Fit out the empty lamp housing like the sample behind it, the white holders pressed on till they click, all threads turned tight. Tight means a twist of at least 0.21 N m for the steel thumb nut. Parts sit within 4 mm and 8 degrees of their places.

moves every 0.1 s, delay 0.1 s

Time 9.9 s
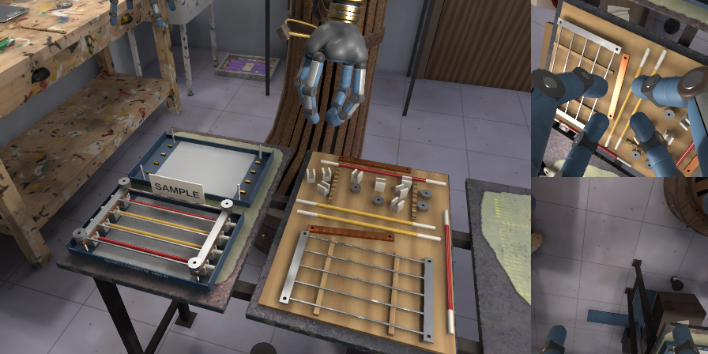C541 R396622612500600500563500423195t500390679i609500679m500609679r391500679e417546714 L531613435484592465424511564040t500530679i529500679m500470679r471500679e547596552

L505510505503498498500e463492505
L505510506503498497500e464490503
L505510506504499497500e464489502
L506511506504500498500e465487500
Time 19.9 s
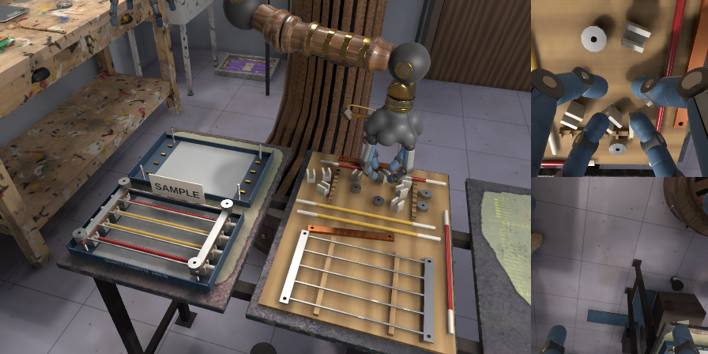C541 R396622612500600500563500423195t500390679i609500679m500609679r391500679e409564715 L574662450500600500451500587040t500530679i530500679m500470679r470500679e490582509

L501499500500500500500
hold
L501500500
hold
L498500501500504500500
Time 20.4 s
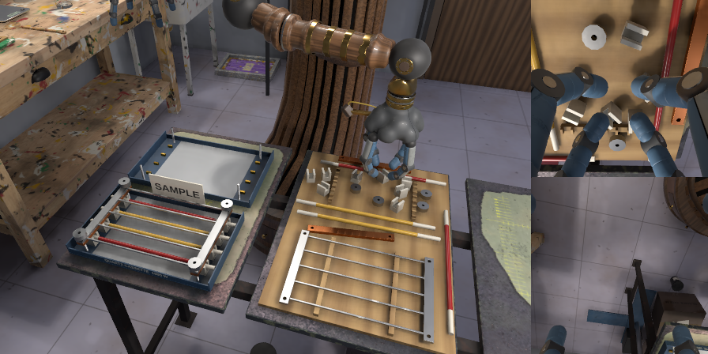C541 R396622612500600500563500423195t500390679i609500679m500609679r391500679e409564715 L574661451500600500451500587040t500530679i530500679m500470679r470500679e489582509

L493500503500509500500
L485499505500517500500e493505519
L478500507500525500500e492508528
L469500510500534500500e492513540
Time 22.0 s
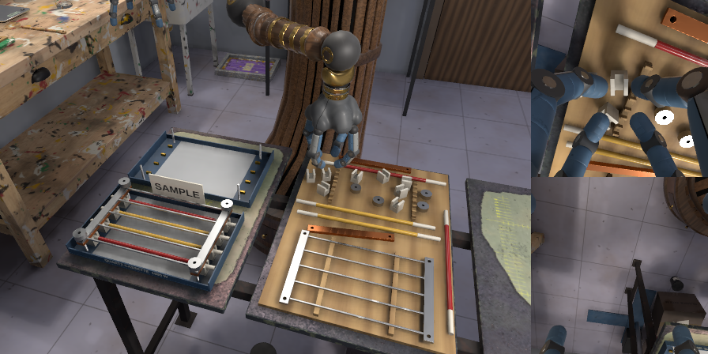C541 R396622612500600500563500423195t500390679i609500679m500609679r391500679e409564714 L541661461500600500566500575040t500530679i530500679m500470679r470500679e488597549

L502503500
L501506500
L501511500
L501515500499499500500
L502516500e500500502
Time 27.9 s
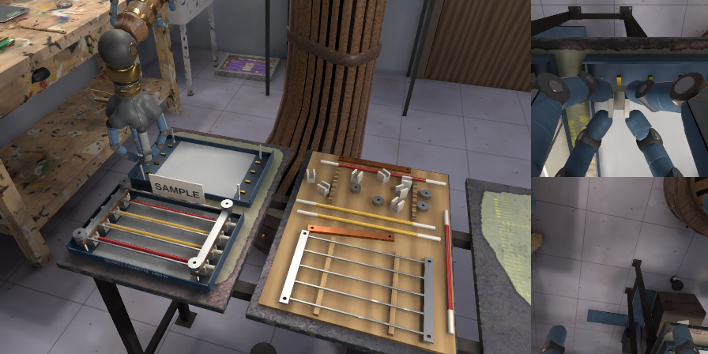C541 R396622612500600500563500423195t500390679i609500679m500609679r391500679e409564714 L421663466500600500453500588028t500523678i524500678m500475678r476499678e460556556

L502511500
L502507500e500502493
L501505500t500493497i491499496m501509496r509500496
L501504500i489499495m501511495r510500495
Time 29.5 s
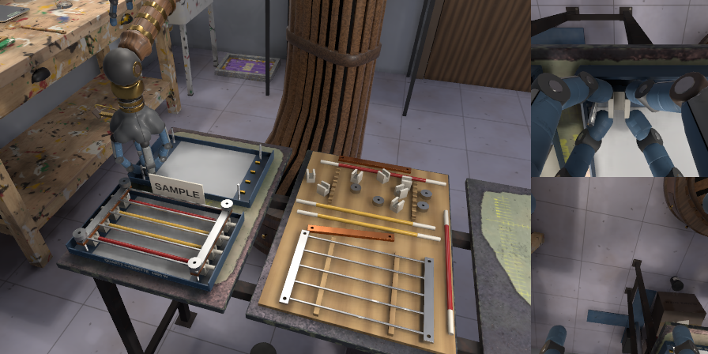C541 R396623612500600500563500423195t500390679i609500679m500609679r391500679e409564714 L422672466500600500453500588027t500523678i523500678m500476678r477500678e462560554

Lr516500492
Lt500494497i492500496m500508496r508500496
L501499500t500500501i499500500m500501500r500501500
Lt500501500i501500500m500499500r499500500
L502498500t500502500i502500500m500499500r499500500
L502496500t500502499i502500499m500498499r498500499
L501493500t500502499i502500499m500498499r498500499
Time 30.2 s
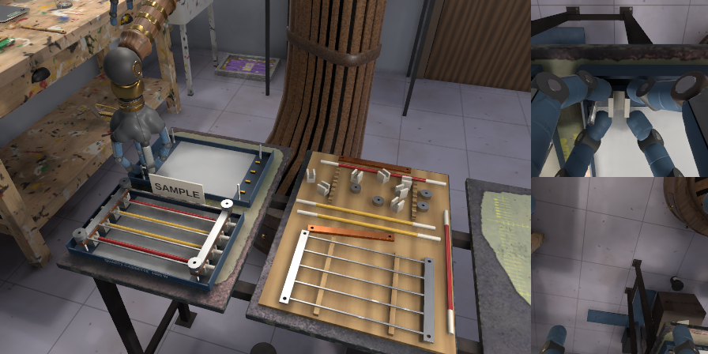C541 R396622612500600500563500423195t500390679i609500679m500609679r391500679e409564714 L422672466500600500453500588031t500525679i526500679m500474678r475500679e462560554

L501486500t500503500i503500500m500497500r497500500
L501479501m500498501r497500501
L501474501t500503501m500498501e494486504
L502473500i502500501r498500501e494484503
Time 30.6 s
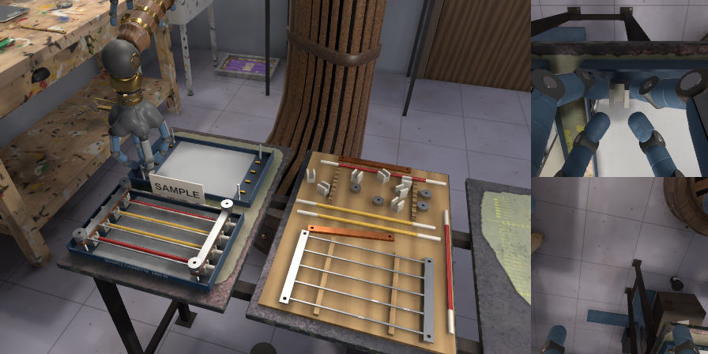C541 R396622612500600500563500423195t500390679i609500679m500609679r391500679e409564714 L421666466500600500453500588037t500528678i528500678m500472678r472500678e461557556

L504476499
L509484498500502499500
L516491497
L525496495500502500500
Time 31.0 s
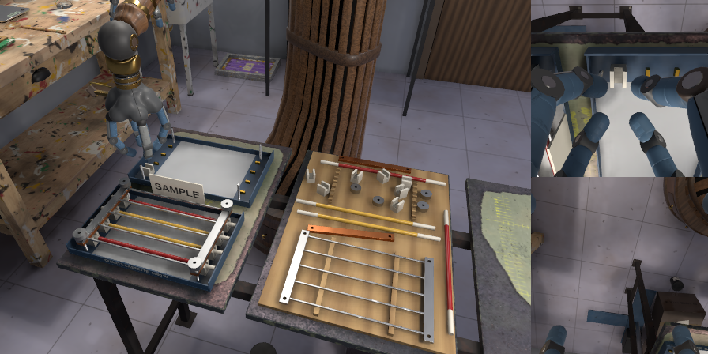C541 R396622612500600500563500423195t500390679i609500679m500609679r391500679e409564714 L423657466500600500454500589039t500530679i530500679m500471678r471500679e459552559

L536499494500503500500
L546500492500503500500e501503501
L552500491500503500500
L556499490501505500500
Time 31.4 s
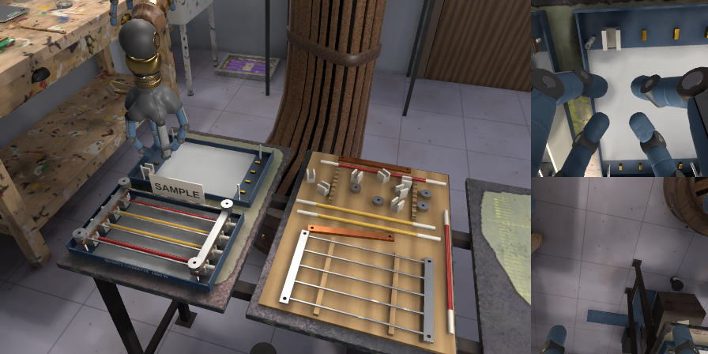C541 R396622612500600500563500423195t500390679i609500679m500609679r391500679e409564714 L438656464500600499457500590039t500530679i530500679m500471678r471500679e459553561

L558500490501507499500
L558500490500507499500e503509493
L558500490500507499500
L558499490500507500500
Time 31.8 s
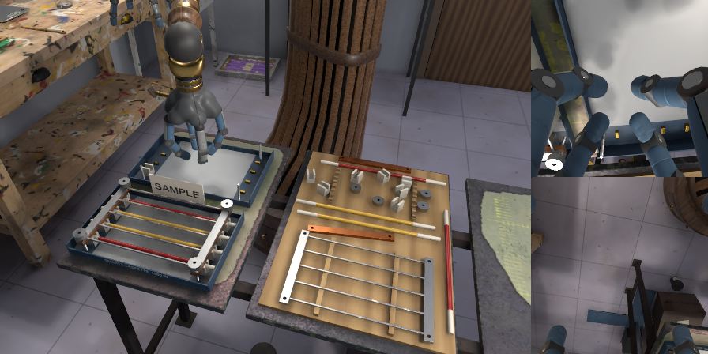C541 R396622612500600500563500423195t500390679i609500679m500609679r391500679e409564714 L462656460500600500466500594039t500530679i530500679m500471678r471500679e460556560

L559500489500507499500
L559500489500507499500
L558500490500507500500e508515480
L558500490501507500500e509515477
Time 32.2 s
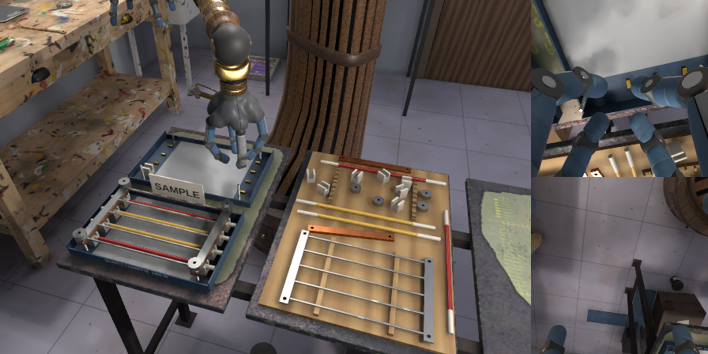C541 R396622612500600500563500423195t500390679i609500679m500609679r391500679e409564714 L487656455500600499476501597039t500530679i530500679m500471678r471500679e463563554

L558501490500507499500e511517475
L558503490500507499500
L557504490500506500500
L555506490500504500500
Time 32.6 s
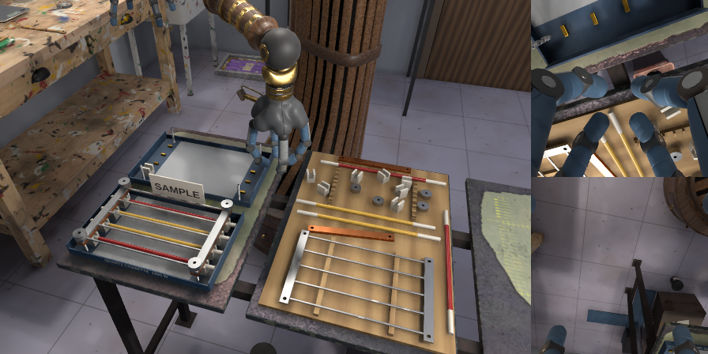C541 R396622612500600500563500423195t500390679i609500679m500609679r391500679e409564715 L512656451500600500487500599039t500530679i530500679m500471678r471500679e468571544

L549508492500503500500
L539508493500503500500
L529506495e511509485
L519505497500502500500e507505491
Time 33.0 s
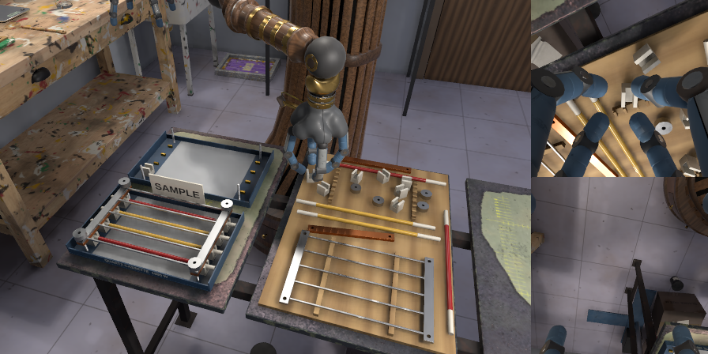C541 R396622612500600500563500423195t500390679i609500679m500609679r391500679e409564715 L534660447500600500493500600039t500530679i530500679m500471678r471500679e477580532

L511503499e504503496
L505501500500501499500
hold
hold
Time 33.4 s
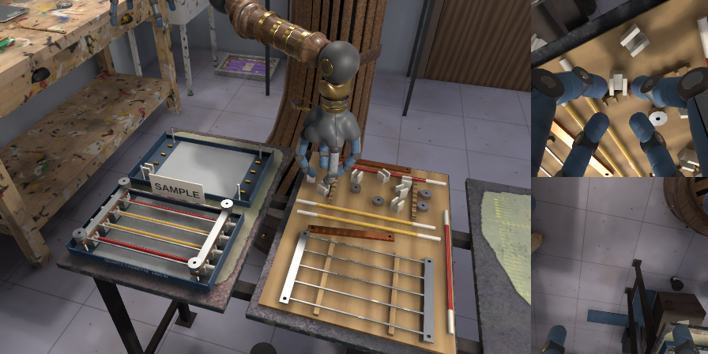C541 R396622612500600500563500423195t500390679i609500679m500609679r391500679e410564715 L538661447500600500495500600039t500530679i530500679m500471678r471500679e478581531

L501503499
L501506499
L501511499
L501515500
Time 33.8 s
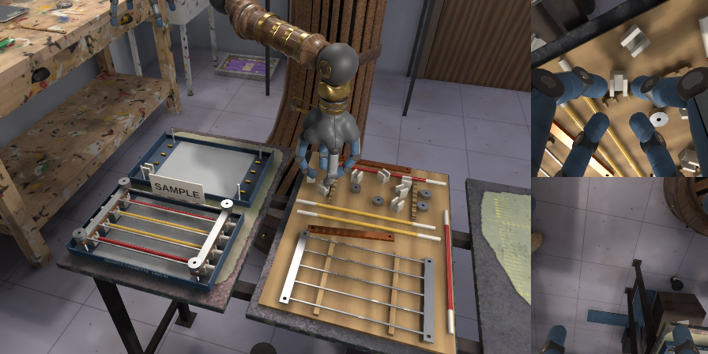C541 R396622612500600500563500423195t500390679i609500679m500609679r391500679e409564715 L538662447501600500495500600039t500530679i530500679m500471678r471500679e478581531

L501517500
L501516500499500501500
L502512500
L501508500t500497500i497500500m500502500r503500500
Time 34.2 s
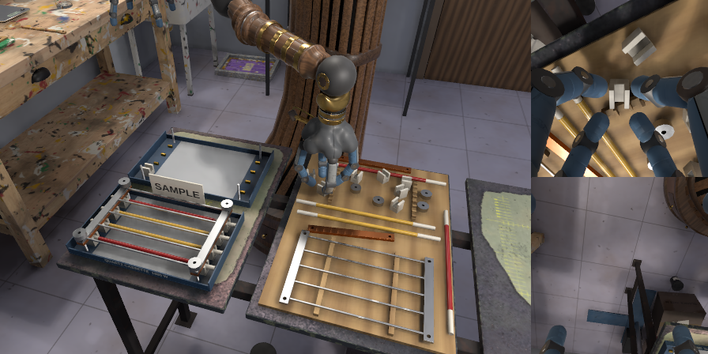C541 R396622612500600500563500423195t500390679i609500679m500609679r391500679e409564715 L538669447500600500495500600039t500530679i530500679m500471678r471500679e480584532

L501504500t500495500i495500500m500504500r505500500
L501502500t500495500i495500500r505500500
Lt500496500i496500500m500504500r504501500
Lt500496498i494500497m500505498r506501498
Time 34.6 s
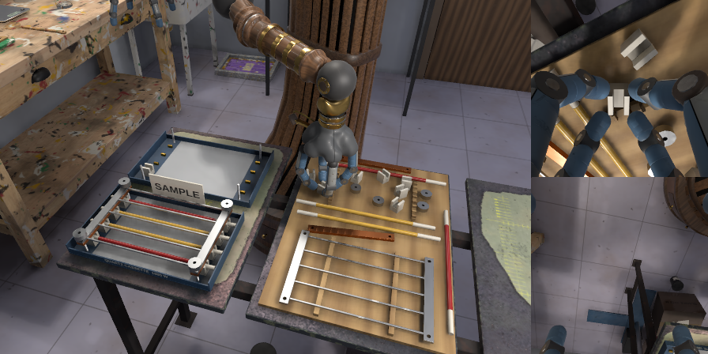C541 R396622612500600500563500423195t500390679i609500679m500609679r391500679e409564715 L538671447500600499495501600031t500525679i526500679m500474679r475499679e481585532

L501502499t500490495i485500492m500514493r515501493
Lt500486492i479500488m500519489r520500489
Lt500489494i483501491m500516492r516500491
L500497500
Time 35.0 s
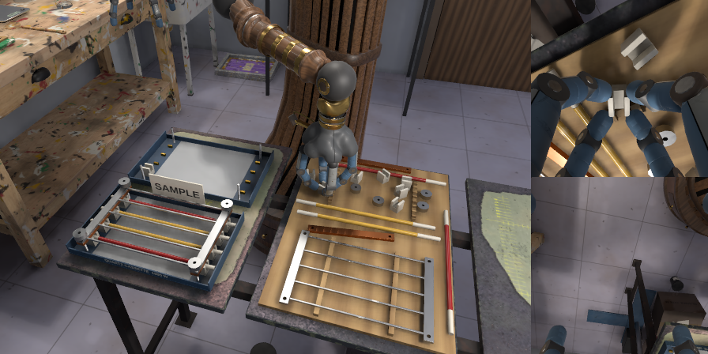C541 R396622612500600500563500423195t500390679i609500679m500609679r391500679e409564714 L538671447500600499495501600027t500523678i524500678m500476677r477500678e481585532

L500492500t500489494i483501491m500516492r516499491
L501483500t500488494i482501490m501517491r517499491e494491496
L501476500
L496473502501498500500
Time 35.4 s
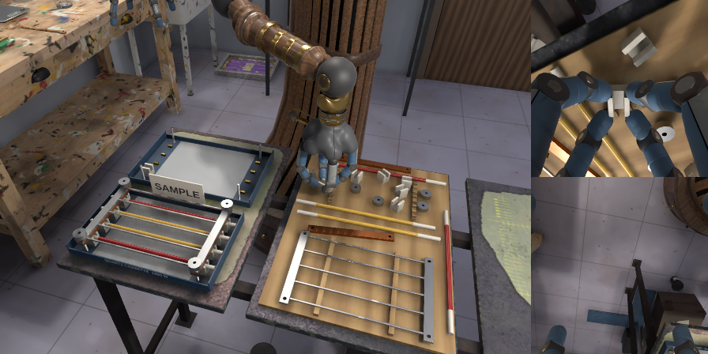C541 R396622612500600500563500423195t500390679i609500679m500609679r391500679e409564715 L538668447500600499495501600027t500523678i524500678m500476677r477500677e480583532

L490474503
L480480505500498500500
L471488508500497500500
L460494511500497500500
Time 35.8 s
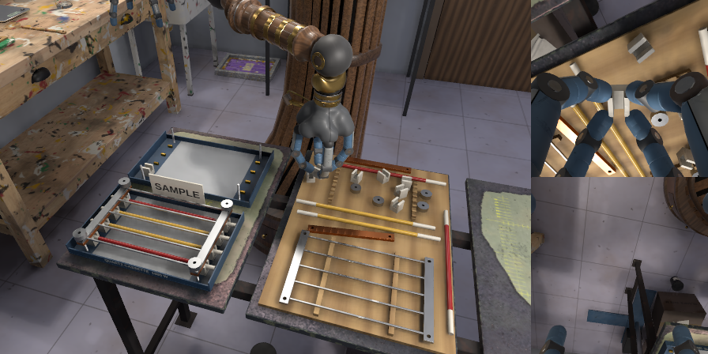C541 R396622612500600500563500423195t500390679i609500679m500609679r391500679e409564715 L533657448500600500493500600027t500523678i524500678m500476677r477500677e475578534

L452499513500497500500e483482529
L448500514501496500500e483480529
L449500515501494500500e485480528
L449500514500493500500e487481527
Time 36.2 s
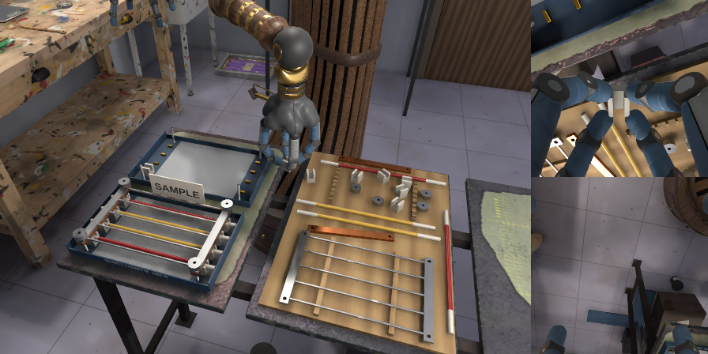C541 R396622612500600500563500423195t500390679i609500679m500609679r391500679e409564714 L510656454500600500486500599027t500523678i524500678m500476677r477500677e466568549

L448500514500493501500
L448499514500493501500
L449499514500493501500
L448499514500493501500
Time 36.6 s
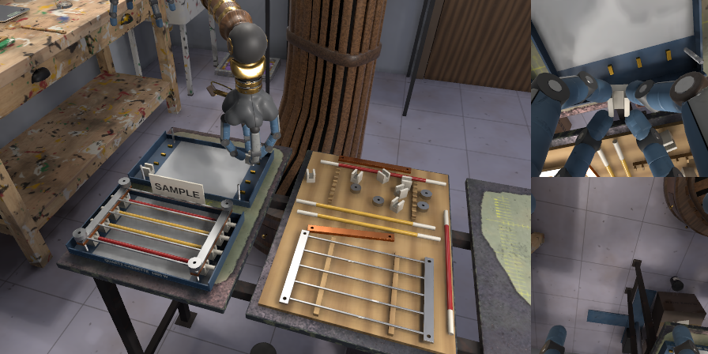C541 R396622612500600500563500423195t500390679i609500679m500609679r391500679e409564714 L489656459500600500476500597027t500523678i524500678m500476677r477500677e463563557

L449500514500493500500e494483515
L448500514500494500500
L449499514500493501500i482502491r517498491
L449499514500493501500
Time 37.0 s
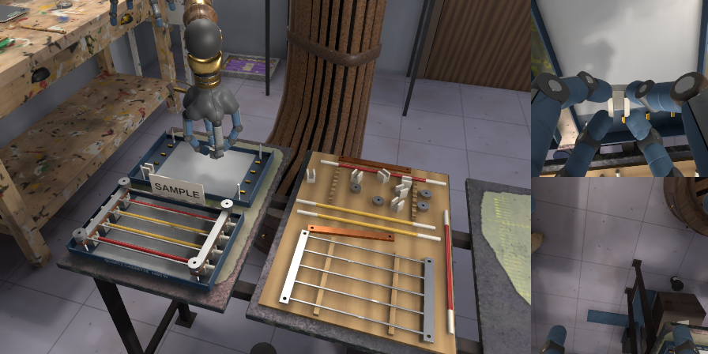C541 R396622612500600500563500423195t500390679i609500679m500609679r391500679e409564714 L466656465500600500466500594027t500523678i524500678m500476677r477500677e460556565

L449499514500494501500
L448499514500495501500e496489503
L450499514500496500500
L457499512
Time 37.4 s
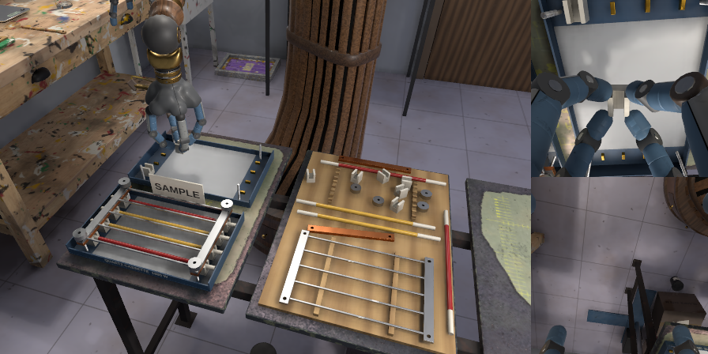C541 R396622612500600500563500423195t500390679i609500679m500609679r391500679e409564714 L439656472500600500457500590027t500523678i524500678m501476677r478499677e459551569

L466500509500498501500t500489494m499516492r516499492
L478500506500497502500
L487500504
L495499502500499501500
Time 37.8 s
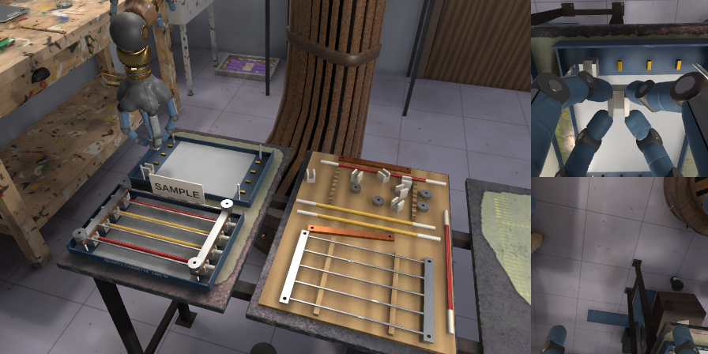C541 R396622612500600500563500423195t500390679i609500679m500609679r391500679e409564714 L426656475501600500454500589027t500523678i524500678m500476677r477499678e458550569

hold
L501499500
hold
hold
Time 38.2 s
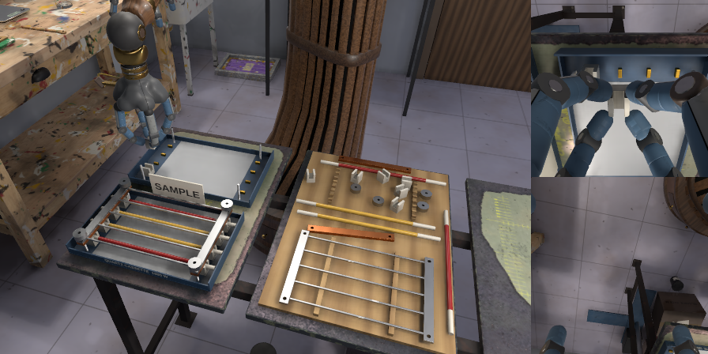C541 R396622612500600500563500423195t500390679i609500679m500609679r391500679e409564714 L425656476500600500453500588027t500523678i524500678m500476677r477499678e458550569

L502501500
L502504501500501500500
L502508501
L501512501500501500500e501505494
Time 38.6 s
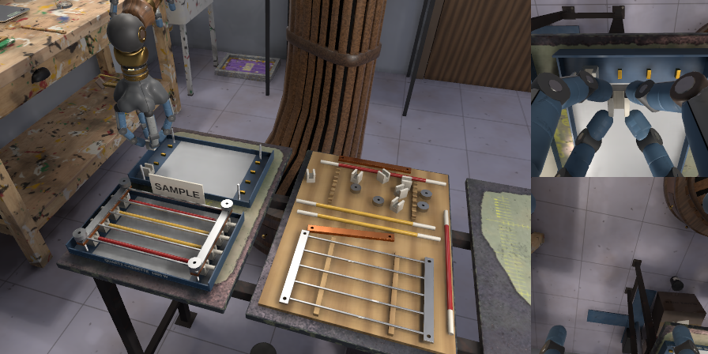C541 R396622612500600500563500423195t500390679i609500679m500609679r391500679e409564714 L425658476500600500454500589027t500523678i524500678m500476677r477499678e459552568

L502517501500501500500
L502520500
L502518500
L501513500
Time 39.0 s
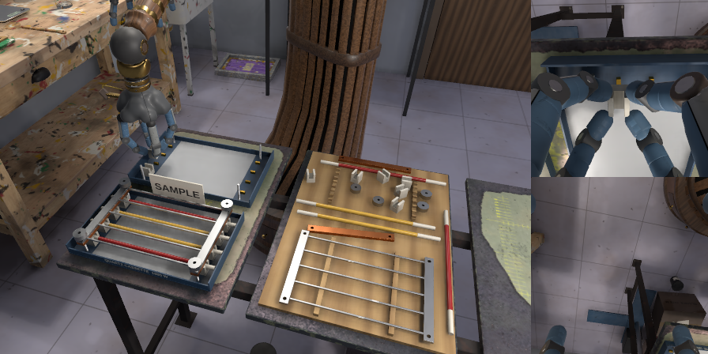C541 R396622612500600500563500423195t500390679i609500679m500609679r391500679e409564714 L425665476501600500454500589027t500523678i524500678m500476677r477499678e460554567

L501509500
L502506500
L501504500
L501504500
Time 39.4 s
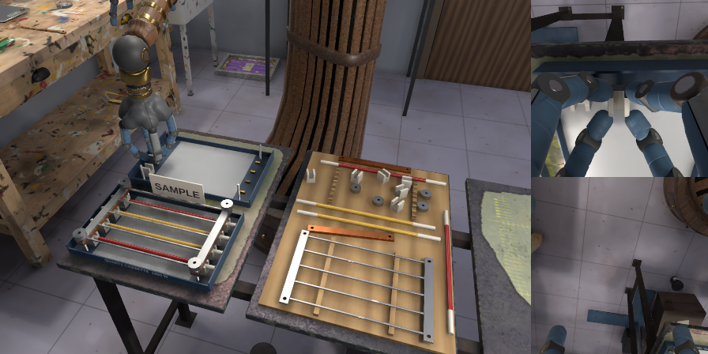C541 R396622612500600500563500423195t500390679i609500679m500609679r391500679e409564714 L425670476500600500454500589027t500523678i524500678m500476677r477499678e461558565

L502505500
L502506500
L502509500
L502512500i482501491m501517491r517499491
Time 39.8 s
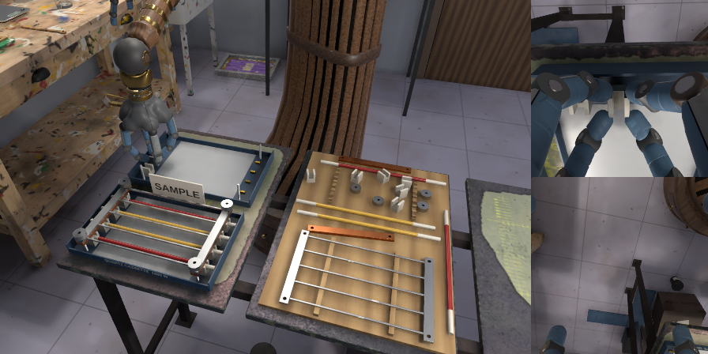C541 R396622612500600500563500423195t500390679i609500679m500609679r391500679e409564714 L425671476500600500454500589026t500522678i524500678m500476677r477499678e461558565

hold
Lt500488494i481500490m500517491r518501491
L501502500t500487493i479500489m500519490r519500490e499499497
L501498500t500486493r520500489e498496498
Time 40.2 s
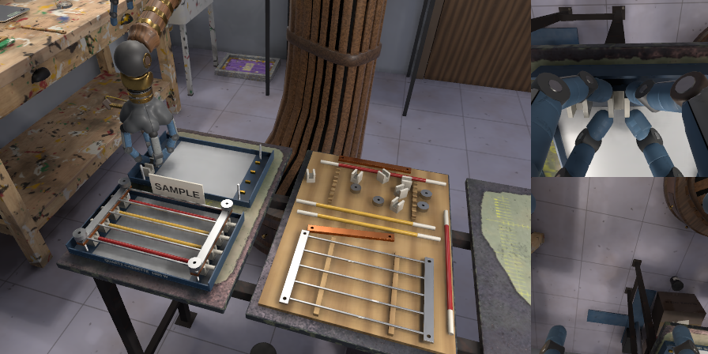C541 R396622612500600500563500423195t500390679i609500679m500609679r391500679e409564714 L425672476500600500454500589026t500522678i524500678m500477677r478500677e462559564

L501498500
hold
hold
Lt500493496i489500495m500510495r510500495
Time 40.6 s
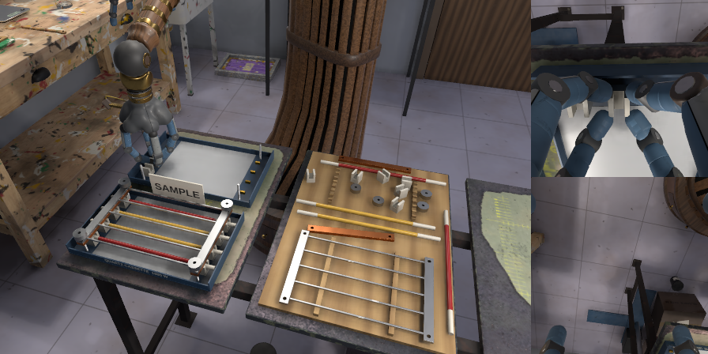C541 R396622612500600500563500423195t500390679i609500679m500609679r391500679e409564714 L425672476500600500454500589026t500523678i524500678m500477677r477500677e461558564

L501499500t500501500i499500500m500501500r501500500
Li501500500m500499500r499500500
L502498500t500501500i501500500m500499500r499500500
L502495500t500502499i502500499m500498499r498500499
L501490500t500502499i502500499m500498499r498500499
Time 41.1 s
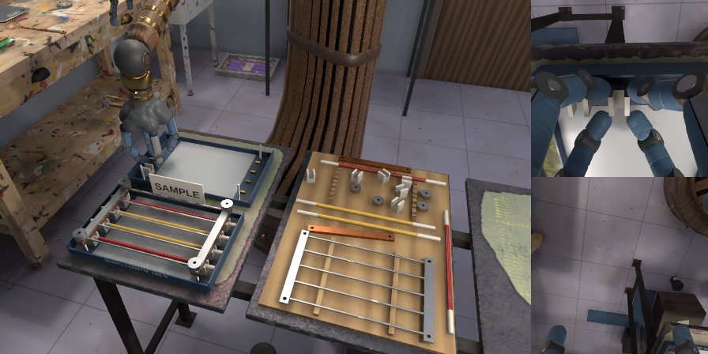C541 R396622612500600500563500423195t500390679i609500679m500609679r391500679e409564714 L425672476500600500454500589031t500525678i526500679m500474678r475500678e461558565

L501482500t500503500i502500500m500498500r498500500
L502476501t500503501i502500501r497500501
L502473500t500503501i502500501m500498501r497500501
L502474500i502500500m500498501r497500501e495486503
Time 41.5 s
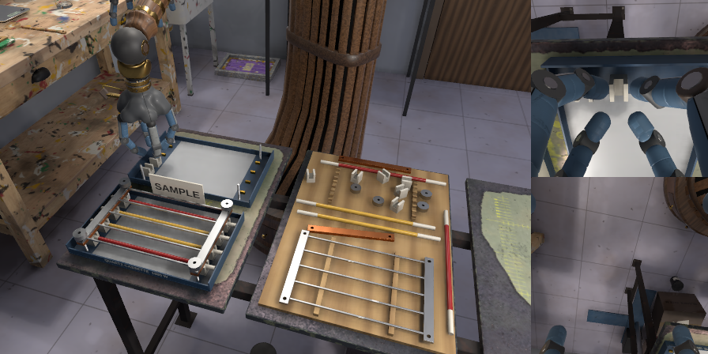C541 R396622612500600500563500423195t500390679i609500679m500609679r391500679e409564714 L425663476500600500454500589036t500528678i528500678m500473678r473500678e460555567

L505480499500502500500i502500500m500498501
L512488498500505500500
L521494496500506500500
L530498495500507500500
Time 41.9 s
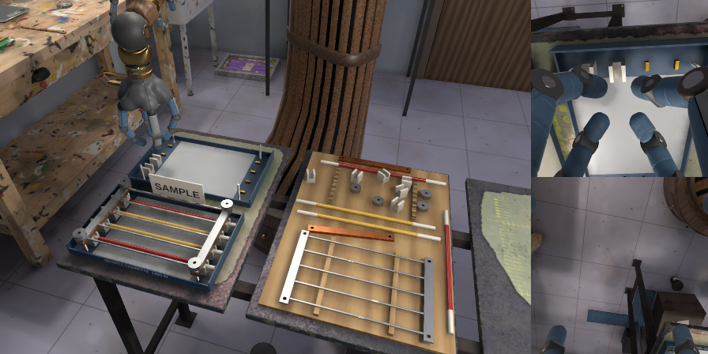C541 R396622612500600500563500423195t500390679i609500679m500609679r391500679e409564714 L428656476500600499459500591039t500530679i530500679m500471678r471500679e458550570

L542500493500510500500
L551500491501513500500e503507500
L557500490501516499500e503509497
L559500490500518499500e505514497
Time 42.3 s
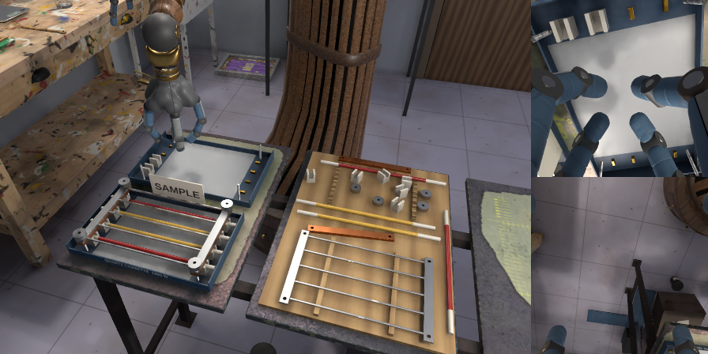C541 R396622612500600500563500423195t500390679i609500679m500609679r391500679e409564714 L447656473499600500475500597039t500530679i530500679m500471678r471500679e460553571

L559500490500520499500e507518496
L559499490500522500500e508521494
L559500490500524500500e509523491
L560500490500524499500
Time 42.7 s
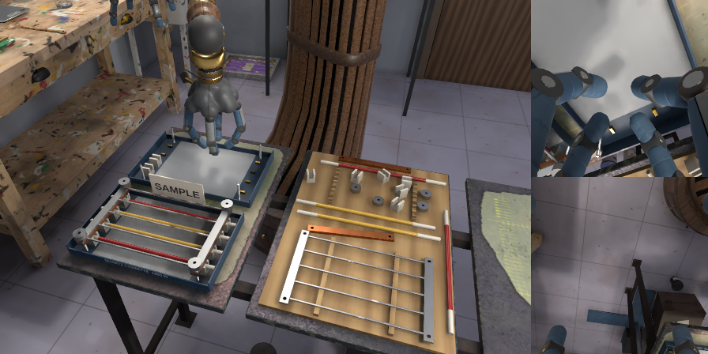C541 R396623612500600500563500423195t500390679i609500679m500609679r391500679e409564714 L472656469499600500506501600039t500530679i530500679m500471678r470500679e462560570

L560500490500524499500
L560500490501524500500m500499500
L559502490501521500500
L559503490500519500500e518529480
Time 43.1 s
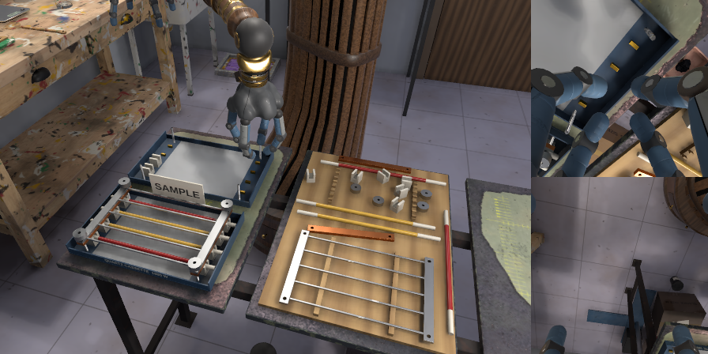C541 R396622612500600500563500423195t500390679i609500679m500609679r391500679e409564714 L498656465499600500541500591040t500530679i530500679m500470678r470500679e468573565

L557505490500517500500e519528479
L553507491500515500500e520527479
L545508493500511499500e519523483
L535508494500508500500e516518487
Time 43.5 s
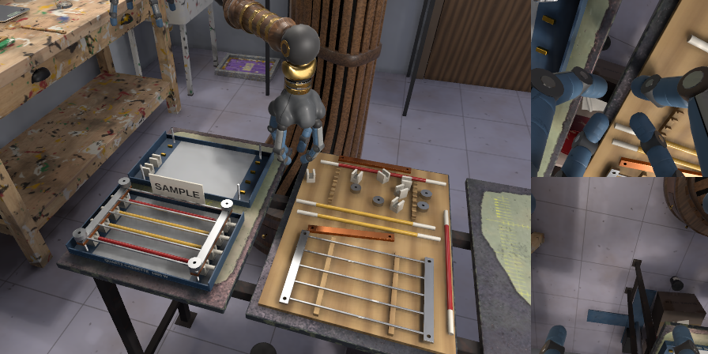C541 R396622612500600500563500423195t500390679i609500679m500609679r391500679e409564714 L522658461500600500562500578040t500530679i530500679m500470678r470500679e477585556

L524506496500506500500e512512491
L515504498500505500500
L507502499
hold
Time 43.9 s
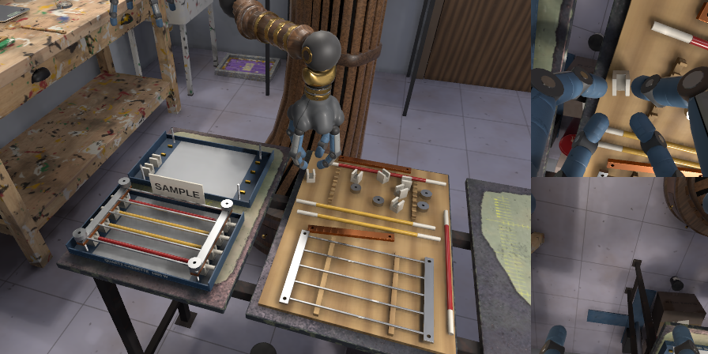C541 R396622612500600500563500423195t500390679i609500679m500609679r391500679e409564715 L531661459500600500569500572040t500530679i530500679m500470678r470500679e483592551

hold
L502502500
L502506499
L502511499
L501515500500501499500
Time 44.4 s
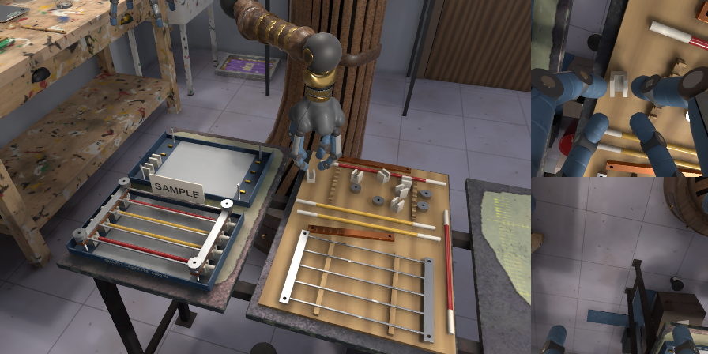C541 R396622612500600500563500423195t500390679i609500679m500609679r391500679e409564714 L531662459500600500569500573040t500530679i530500679m500470678r470500679e483592551

L501517500
L501516500
L501512500
L501508500t500498500i498500500m500502500r502500500
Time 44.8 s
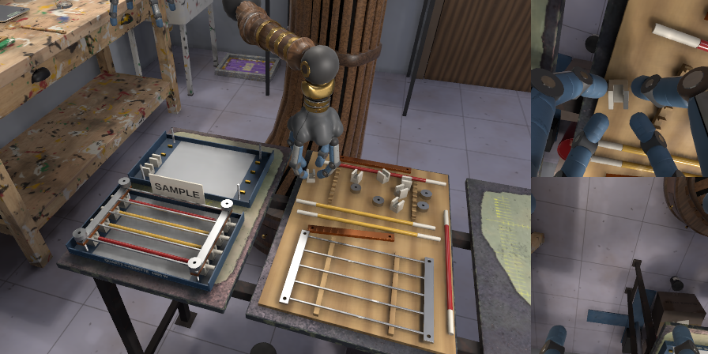C541 R396622612500600500563500423195t500390679i609500679m500609679r391500679e409564714 L531669459501600500569499572040t500530679i530500679m500470678r470500679e485594552

L502504500t500495500i496500500m500504500r504500500
L502502500i496500500r505500500
L501501500t500496500i495500500m500504500r505500500
Lt500498499i497500499m500503499r503500499
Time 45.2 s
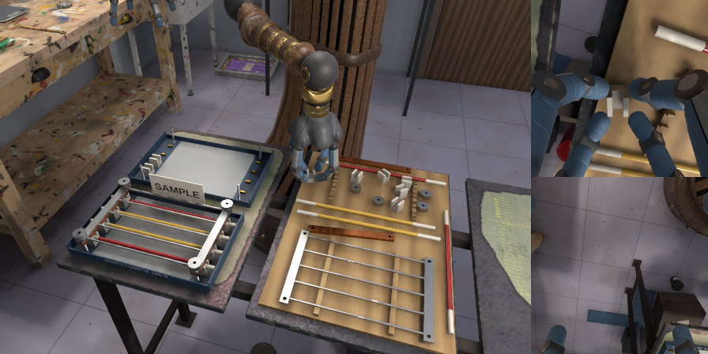C541 R396622612500600500563500423195t500390679i609500679m500609679r391500679e409564714 L531671459501600500569499572033t500526679i527500679m500473679r474500679e486595553

Lt500491496i487500494m500513494r512500494
Lt500486493i480500489m500520489r520500489
Lt500486492i479500488m500521488r520500488
L501496500t500487493m500520489r519500489
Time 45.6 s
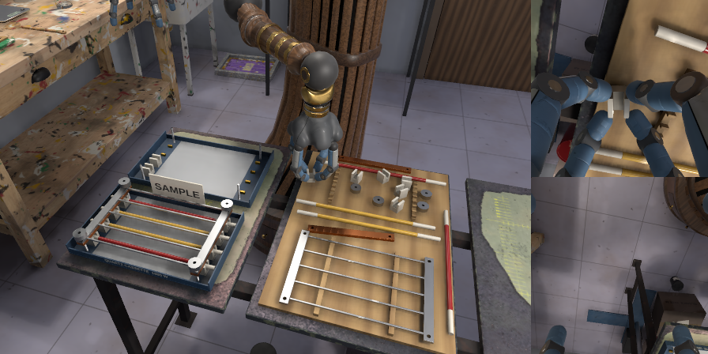C541 R396622612500600500563500423195t500390679i609500679m500609679r391500679e409564714 L531672459501600500569499572027t500522678i524500678m500476678r477500678e486595553

L501491500i480500489r518500490
L501483500t500487493i479500488m500521489r519500489e494494497
L501476500500499501500
L496473501500497501500
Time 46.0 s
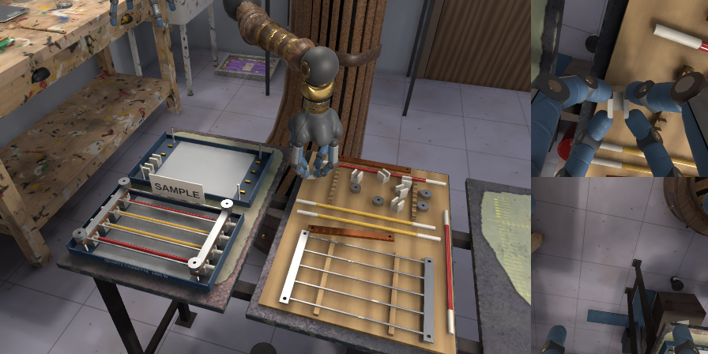C541 R396622612500600500563500423195t500390679i609500679m500609679r391500679e409564714 L531668459501600500569500572026t500522677i524500678m500476677r478500677e485594552

L490475502500496500500
L480481506500494500500
L470488509500493500500
L459494511501490500500
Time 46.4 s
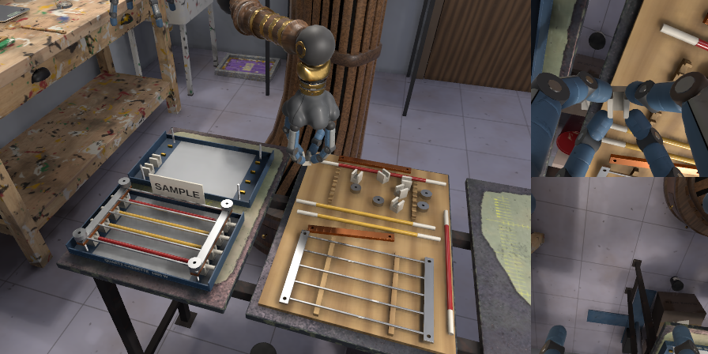C541 R396622612500600500563500423195t500390679i609500679m500609679r391500679e409564714 L526657461500600499565500576026t500522677i524500678m500476677r478500677e480589554

L451498513501486500500e478471523
L448500514500484500500e478468524
L447500514500482500500
L447500515500479500500
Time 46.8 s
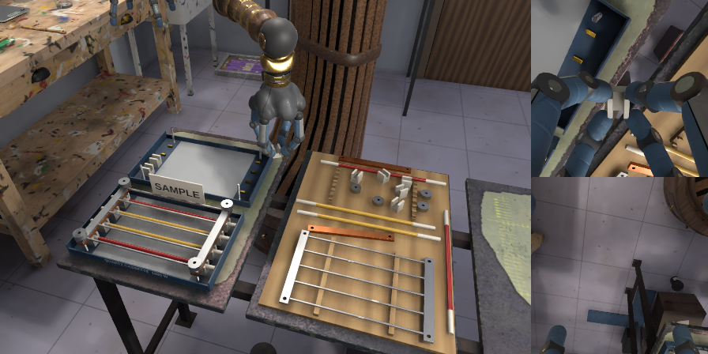C541 R396623612500600500563500423195t500390679i609500679m500609679r391500679e409564714 L502656467500600500546500589026t500522677i524500678m500476677r478500677e469574566

L447499515500477500500
L448499514500476500500
L448499514500476501500e487470513
L448500515500476501500e489472512
